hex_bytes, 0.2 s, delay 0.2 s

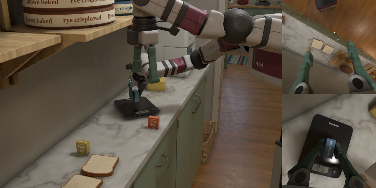R -39 550 1501, -21 86 46, 91 0 42, 21. L 6 264 887, 0 100 0, 41 0 -91, 100. Camera 1505, -1 34 94, 100 2 0

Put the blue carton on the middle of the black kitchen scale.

7BA7FF867800800800D008007FF800800800800000
